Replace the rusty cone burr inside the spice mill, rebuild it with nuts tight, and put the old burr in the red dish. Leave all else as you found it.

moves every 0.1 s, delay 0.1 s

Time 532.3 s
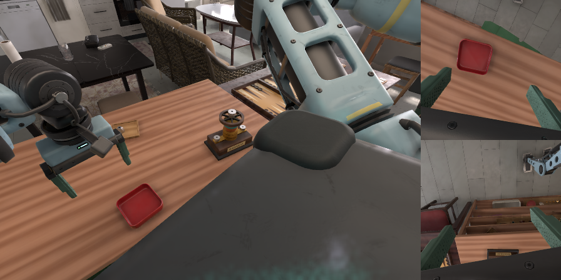C544 R597569323500600501428501430110e523513345 L443595317500600499428499431110e405536251 E456544

hold
L500495500
L500488500
L500476500
L500465500
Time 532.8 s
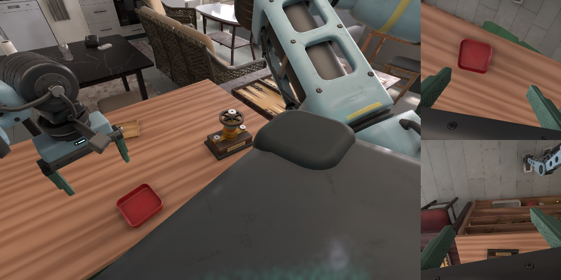C544 R597569323500600501428501430110e523513345 L443592318500600499428500431110e405535250 E456544

L500464499
L501473500
L501486500
L500495500
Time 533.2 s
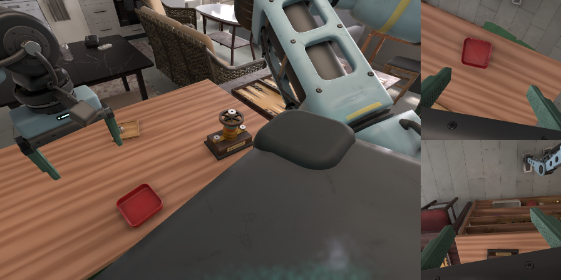C544 R597569323500600501428501430110e523513345 L443579318500600499428500431110e406529250 E456544

hold
hold
hold
R500502500e500505504 L500504500500500499500
R499507501499500499500e500517511 L499513501e492516505
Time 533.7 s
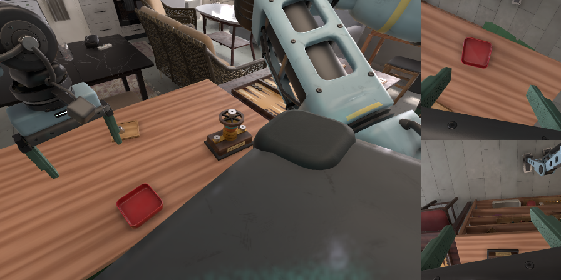C544 R597569323500600501428501430110e523513345 L443578317500600499428500431110e406528250 E456544

R498514502e501528519 L499522501499500499500e487528509
R499520502499500499500e504533522 L499526501499500499500e485534511
R500525501e507533520 L499526501e485534510
R501523499e508530517 L500521500500500500500e488530509
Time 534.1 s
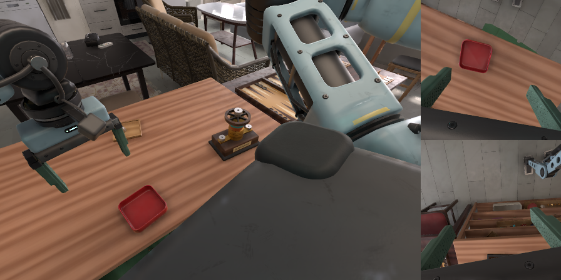C544 R602570318502600498428500430110e529517346 L448582312502600498428500431110e407532247 E456544

R501520499e508527514 L501518499e490527508
R501520500e508527512 L501517499e491527508
R500522500e508530512 L500520500e492530507
R500521500e508528510 L500519500e494527506
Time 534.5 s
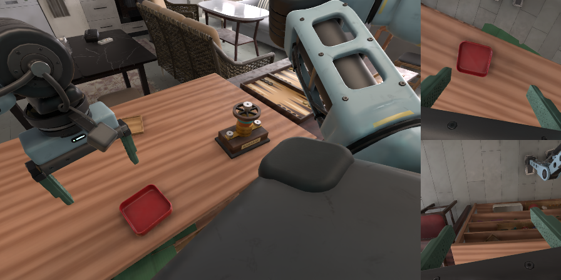C544 R608568311502600499428500430110e538519346 L454580305502600498427500431110e409534244 E456544

R501517500501500500500e507522507 L501514500501500501500e496521505
R501516499e506520506 L501514499e496520505
R500517499e506523506 L500516499e496523505
R500518500500500501500e506523505 L500516500e497523504
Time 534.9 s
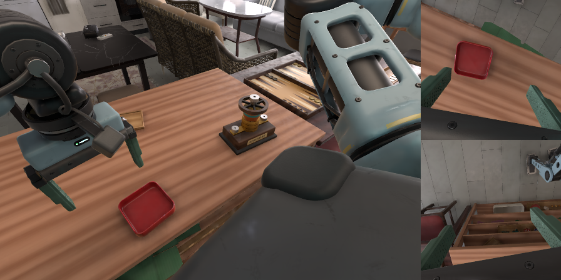C544 R612567307502600500428501430110e545520346 L458577301501600499428500431110e410535243 E456544

R500519500e507523505 L500516501e497523504
R500517499501500501500e507522505 L500514500501500501500e498522504
R501511500e506519503 L501509500e499517503
Re504511502 L500503499e499509502
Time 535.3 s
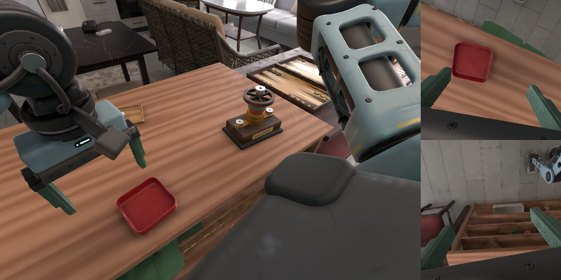C544 R615565305500600500428501430110e550521346 L461574299501600500428500431110e411536242 E456544

hold
hold
hold
hold
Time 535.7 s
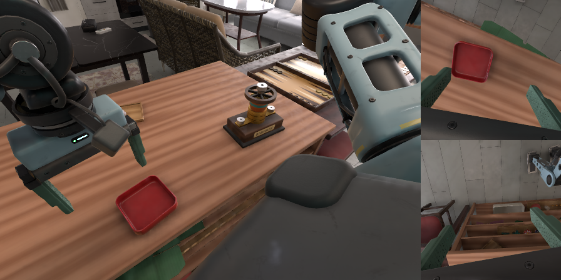C544 R615563304500600500428500430110e551522346 L461572298500600500427500431110e411536242 E456544

hold
B501498497
B503494492
B505489486
B507485481
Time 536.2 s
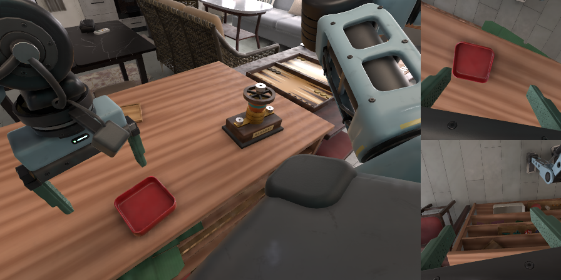C544 R615563304500600501428501430110e552522346 L461572298501600500427500431110e411536242 E456544

B508481476
R500501500 B509477472
B511474468
B512471464
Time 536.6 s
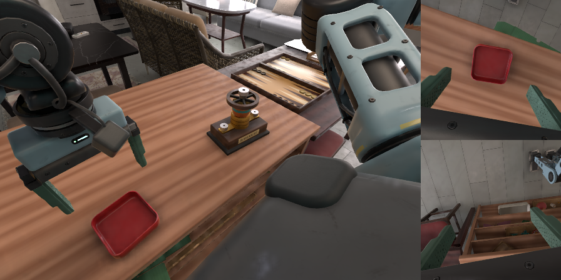C544 R615563304500600500428501430110e552522346 L461573298501600500427500431110e411536242 E456544

B513469460
B514466457
B515464454
B515463452
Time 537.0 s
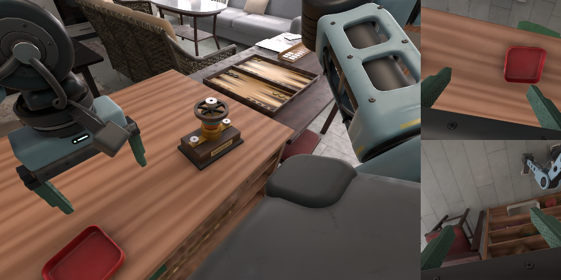C544 R615563304500600500428501430110e552522346 L461573298501600500427500431110e411536242 E456544

B515462451
B516461451
B516461451
B516462452
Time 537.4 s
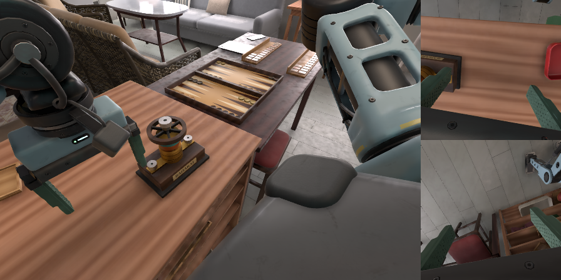C544 R615564304500600500428501430110e551522346 L461573298501600500427500431110e411536242 E456544

B515462453
B515464454
B514466456
B513468459
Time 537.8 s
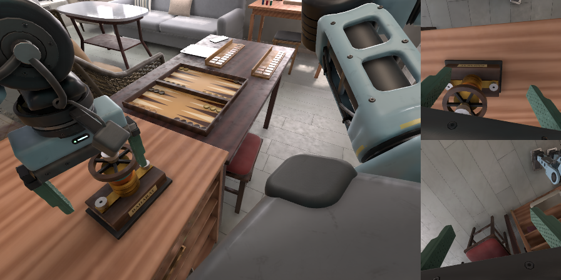C544 R615564304500600500428500430110e551522346 L461573298501600499427500431110e411536242 E456544

B512470462
B511473466
B510477471
B509481475
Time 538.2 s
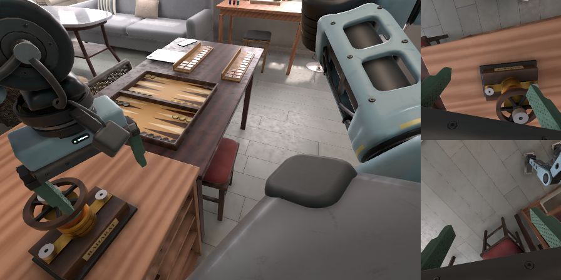C544 R615564304500600500428500430110e551522346 L461573298500600499427500431110e411536242 E456544

B507484480
B505488485
B503492490
hold
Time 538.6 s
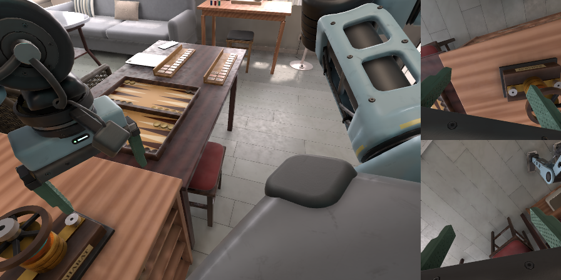C544 R615564304500600500428500430110e551522345 L461573298500600499427500431110e411536242 E456544

hold
hold
L500500500
hold
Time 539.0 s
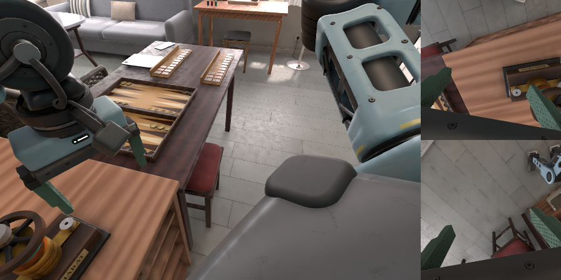C544 R615564304500600500428501430110e551522346 L461573298501600500427500431110e411536242 E456544

hold
hold
hold
E504500
E520499
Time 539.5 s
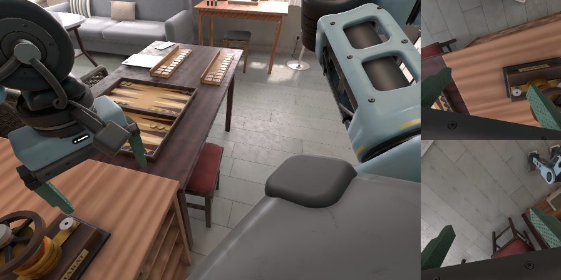C544 R615564304500600500428500430110e551522346 L461573298501600500427500431110e411536242 E456544

E547499
E579498
E609497
E633496
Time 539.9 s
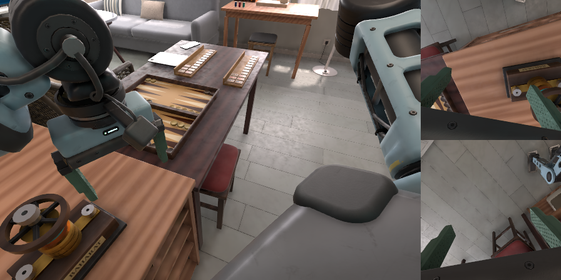C544 R625564285500600500418500443110e569522336 L472573304500600500417500444110e414536256 E465544

E650496
E658496
E656496
E645496
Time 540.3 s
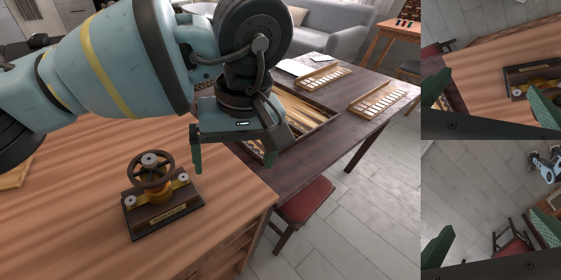C543 R633564204500600500400500500110e616522278 L518573307500600499400500501110e443536301 E500543

E625496
E598497
E565498
hold
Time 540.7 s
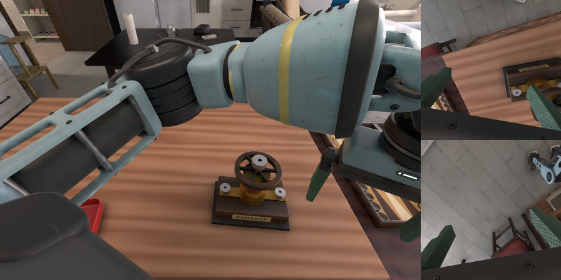C542 R596564136500600500416500554110e623522208 L556573285500600499417500555110e490537321 E533542

hold
hold
hold
hold
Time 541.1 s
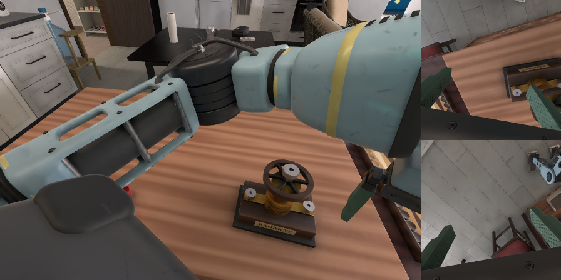C542 R584564126500600500423500564110e619522193 L562573278500600499424500565110e501537322 E540542

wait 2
L497499505500503500460
L493497512500508500460e490493508
L488495522500515500460e480482514
L483492531501521500460e472480517
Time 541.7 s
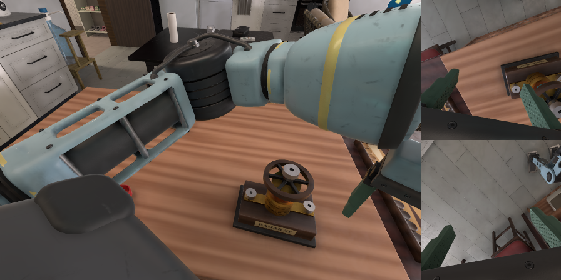C542 R584564126500600500423500564110e619522193 L560573282500600499430500571083e499535324 E540542

L479491537501525500468e468487520
L477491541500527500500e464487520
L477491542500528500500e463491519
L477492541500528500500e466498517
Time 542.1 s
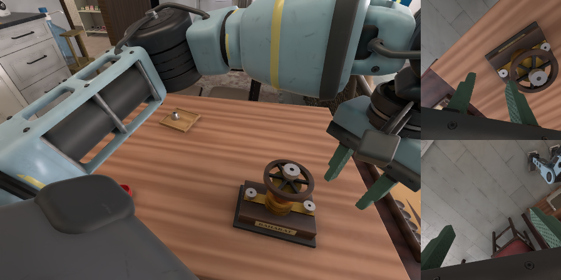C542 R584564125500600500423500564110e619522193 L552568298500600500461500592044e486528332 E540542

L478497539501526500500
L481500535501523500500
L487505524500516501500
L493507512500509501500
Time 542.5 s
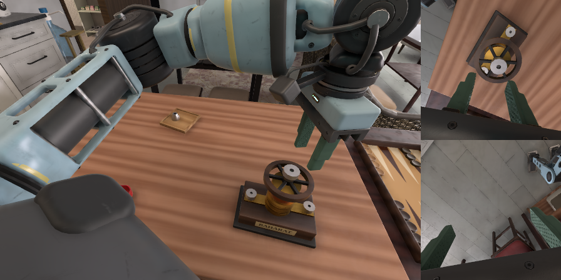C542 R584565126500600500423500564110e619523194 L543568314500600500496500600044e473530339 E540542

L498506504501504500500
L500502501
hold
hold
L500507500
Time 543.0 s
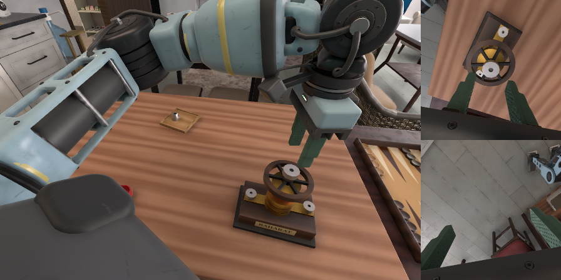C542 R584565126500600500423500564110e619523194 L542570316500600500502500600044e470532340 E540542

L500515500
L500525500
L500530500
L500526500
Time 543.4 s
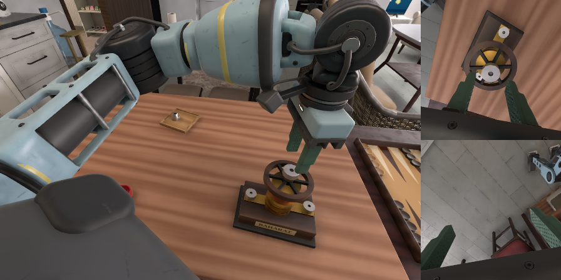C542 R584565126500600500423500564110e619523194 L542576316500600500502500600044e470535341 E540542

L500517500
L500508500
hold
hold
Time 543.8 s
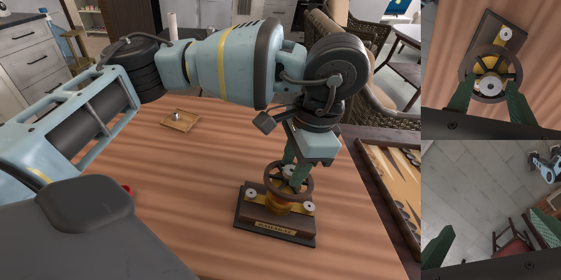C542 R584565126500600500423500564110e619523194 L542584316500600500502500600044e469539341 E540542

L500500500500500500460
L500500500500500500460
L500500500500500500465
hold
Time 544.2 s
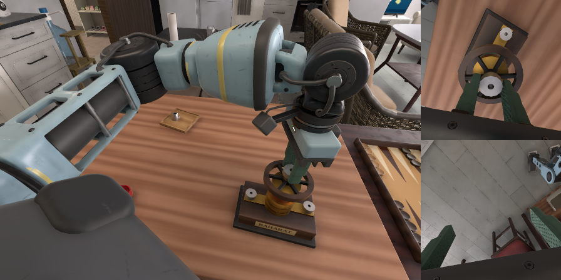C542 R584565126500600500423500564110e619523194 L542584316500600500502500600030e469539341 E540542

hold
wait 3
L500500500499478500500
L500500500499455500500e499496500
L500500500499446500500
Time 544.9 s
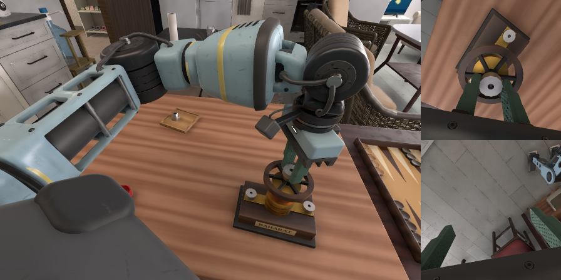C542 R584565126500600500423500564110e619523194 L542584316500600500480500598030e469539341 E540542

L500499500499446500500
L500499500499446500500
L500499500499447499500e498494500
L500499500499447499500
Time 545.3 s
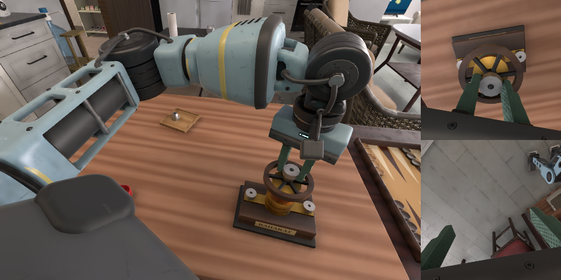C542 R584564126500600500423500564110e619522194 L542584316499600501416499554030e469537341 E540542

L500499500499446499500
L500499500499446499500
L500499500499447499500e498495500
L500499500500447499500
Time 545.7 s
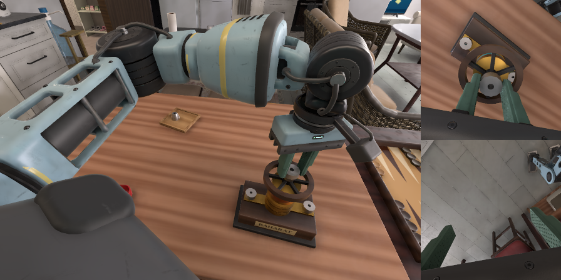C542 R584564126500600500423500564110e619522193 L542584316499600500403499477030e469535341 E540542

L500499500500446499500
L500499500500446499500
L500499500500447499500e497494501
L500499500500447499500
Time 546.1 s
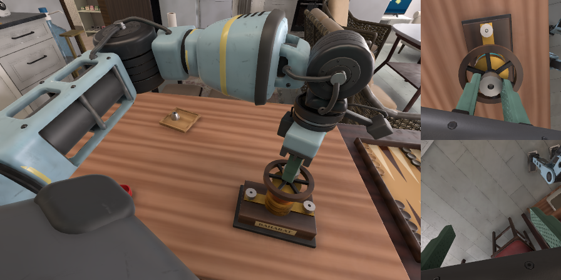C542 R584564125500600500423500564110e619522193 L542583316499600500448499414030e469533340 E540542

L500499500500447499500
L500499500500446499500e499494499
L500499500500446499500
L500499500500447499500
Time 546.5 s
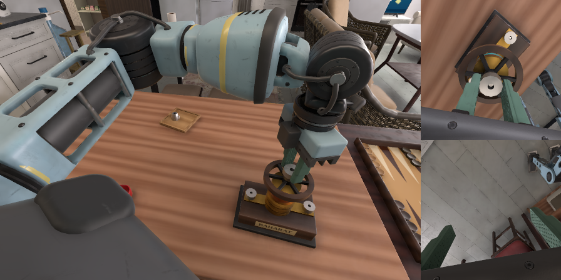C542 R584564126500600500423500564110e619522193 L542584316499600500526500403030e469531340 E540542

L500499500500447499500e497491499
L500499499500446499500
L500499499500446499500
L500499499499447499500
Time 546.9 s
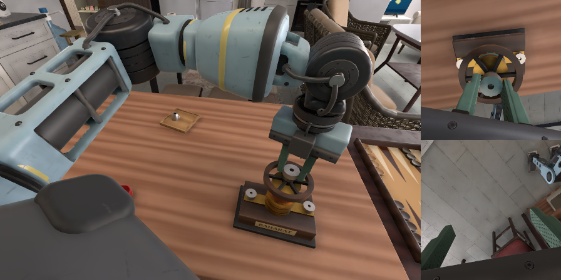C542 R584565126500600500423500564110e619523194 L542584316500600500587500451030e468528340 E540542

L500499499499447499500e498491498
L500499499499447499500
L500499499499446499500
L500499499499446499500
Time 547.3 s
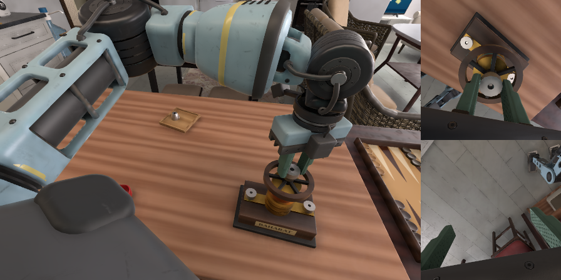C542 R584564126500600500423500564110e619522193 L542583316499600500596501528030e468525339 E540542

L501499499500450499500
L501499499500469499500
L501499499500489499500
hold
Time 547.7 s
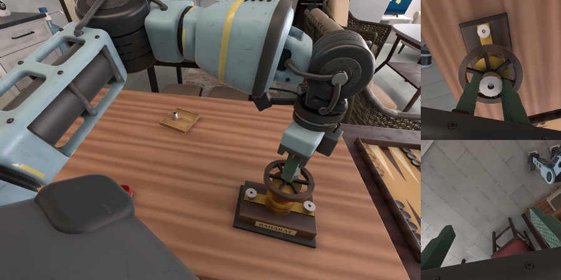C542 R584564125500600500423501564110e619522193 L542583316499600500565500576030e468523338 E540542

hold
L500500500500500500500
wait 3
L501500499500523499510
L501499499500546499507
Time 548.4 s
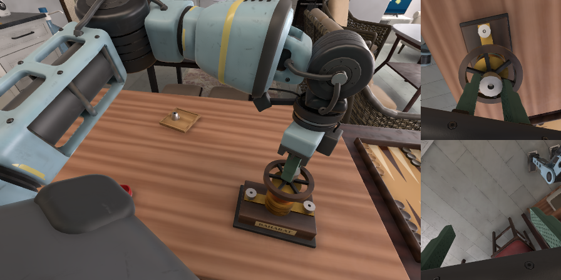C542 R584564126500600500423500564110e619522193 L542583316499600500568500574030e468523338 E540542

L501499499500555500500
L500500500501555500500
L500500500500554500500e498505502
L499500501500554500500
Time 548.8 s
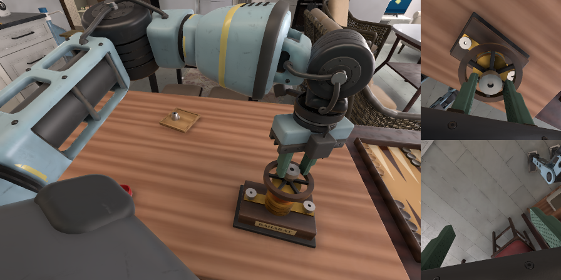C542 R584564126500600500423500564110e619522193 L542583316500600500600500502037e468526339 E540542

L500500501501554500500
L500501500501554500500
L500500499500554500500
L500500500500555500500
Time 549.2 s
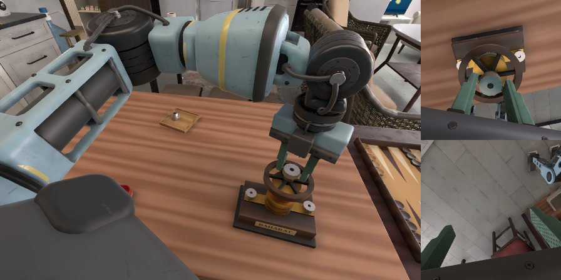C542 R584564126500600500423500564110e619522194 L542583316500600500571500429037e468529340 E540542

L500500500501555500500e499504501
L500500500501554500500
L500500500500554500500
L500500500500554500500
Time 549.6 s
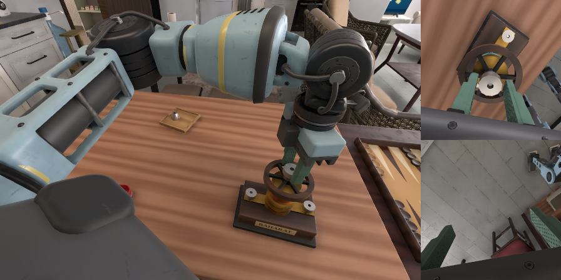C542 R584564125500600500423500564110e619522193 L542583316500600500497500400037e468531340 E540542

L500501501501554500500e499503501
L500500500501555500500
L500499500500555500500
L500500500500554501500
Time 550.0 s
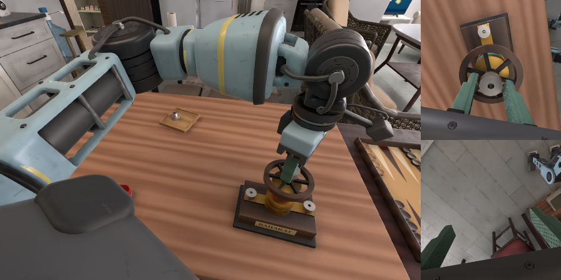C542 R584564125500600500423500564110e619522193 L542583316500600500425500434037e469533341 E540542

L500501500501554501500
L500500500501554500500e501502500
L500500500500554500500
L500500500500554500500
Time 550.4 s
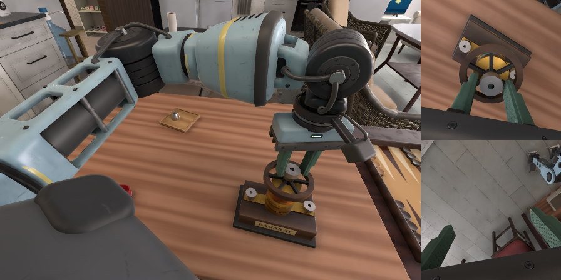C542 R584564125500600500423500564110e619522193 L542583316500600500400500508037e469536341 E540542

L500500500500555500500
L500500500501555500500e500501500
L500500500501554500500
L500500500501554500500
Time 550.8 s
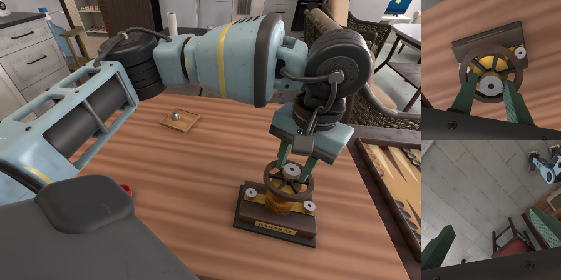C542 R584564125500600500423500564110e619522193 L542583316500600500438500578037e469538341 E540542

L500501500500554501500
L500500500500547501463
L500500500500509500500
L500500500500469500500e498494500
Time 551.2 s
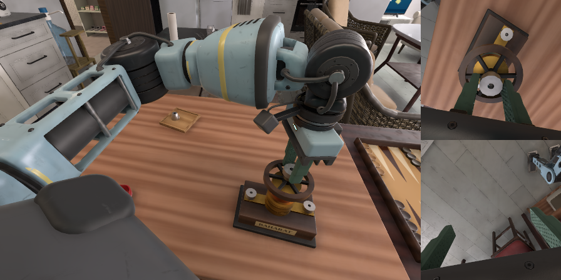C542 R584564126500600500423500564110e619522193 L542583316500600500501500600031e470539341 E540542

L500500500500450500500
L500500500500446500500
L500500500500445500500
L500500500500445499500
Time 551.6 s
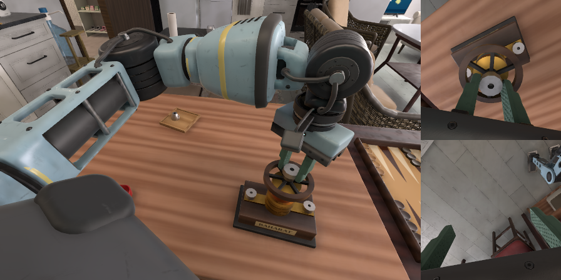C542 R584564126500600500423500564110e619522193 L542583316500600500435500576031e469538341 E540542

L500500500499445499500
L500500500499445499500e498495500
L500500500499446499500
L500500500499446499500
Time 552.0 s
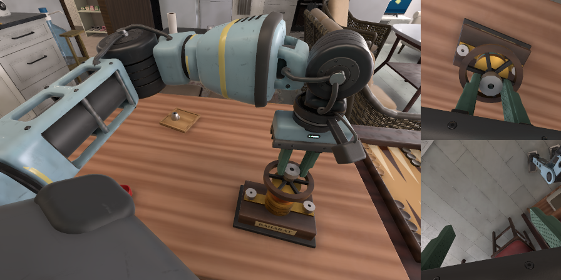C542 R584564126500600500423500564110e619522194 L542583316499600500400499504031e469536341 E540542

L500500500500445499500e498495500
L500500500500445499500
L500500500500446499500
L500500500500446499500e498494500
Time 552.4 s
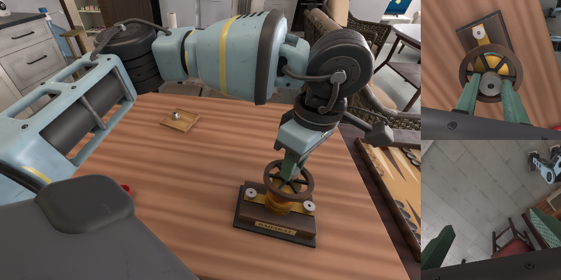C542 R584564126500600500423500564110e619522193 L542583316499600500428499430031e469534341 E540542

L500500500500445499500
L500500500500445499500
L500500500500446499500
L500500500500446499500e497491499
